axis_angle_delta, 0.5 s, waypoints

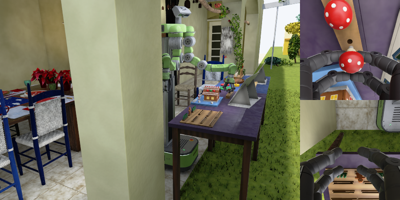R 145 -568 1014, 1 -1 -100, -1 100 -1, 25, tips 18 -20 147, 18 21 147, -18 20 147, -18 -20 146. L 519 148 861, -7 -23 -97, 95 -30 1, 10, tips 18 14 131, 18 -12 131, -18 -6 130, -18 7 130. Base. Camera 890 -2220 1447, -46 84 -27, 88 47 -4

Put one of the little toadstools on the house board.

right position: -0.1 0.0 -0.1; thumb: 0.0 0.1 0.0; index: 0.0 0.0 0.0; middle: 0.0 0.0 0.0; ring: 0.0 0.0 0.0
left position: -0.3 -9.3 6.5; rotation: 0.07 -0.24 -0.97 33.4; gripper: 0.0; thumb: 0.0 -0.5 -0.3; index: 0.0 0.9 -0.5; middle: 0.0 0.6 -0.4; ring: 0.0 -0.6 -0.3
base: 0.0 0.0 0.0
